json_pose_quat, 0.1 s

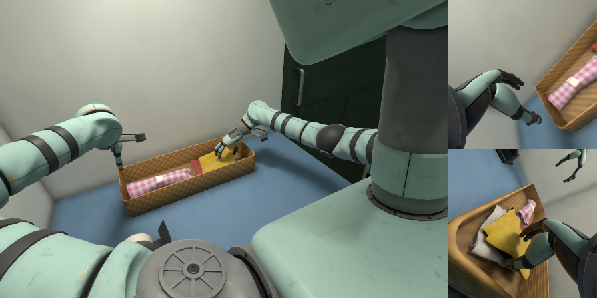R 680 -60 836, 27 13 -95, 0 99 14, 51, tips 13 8 104, 18 71 105, 3 71 105. L 612 302 1002, 17 9 -98, -99 0 -17, 68, tips 13 1 105, 18 -80 105, 3 -80 105. Base. Camera -21 227 1370, 77 -31 -56, -42 -91 -8
{"right": {"position": [0.680, -0.060, 0.836], "rotation": [0.137, 0.008, 0.988, 0.069], "gripper": 0.051, "thumb": [0.013, 0.008, 0.104], "index": [0.018, 0.071, 0.105], "middle": [0.003, 0.071, 0.105]}, "left": {"position": [0.612, 0.302, 1.002], "rotation": [0.092, -0.708, 0.699, -0.029], "gripper": 0.068, "thumb": [0.013, 0.001, 0.105], "index": [0.018, -0.080, 0.105], "middle": [0.003, -0.080, 0.105]}, "base": [0.000, 0.000, 0.000]}

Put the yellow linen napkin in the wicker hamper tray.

{"right": {"position": [0.680, -0.064, 0.836], "rotation": [0.140, 0.007, 0.988, 0.061], "thumb": [0.013, 0.007, 0.105], "middle": [0.004, 0.071, 0.105]}, "left": {"gripper": 0.069, "thumb": [0.013, 0.001, 0.104], "middle": [0.003, -0.080, 0.106]}}
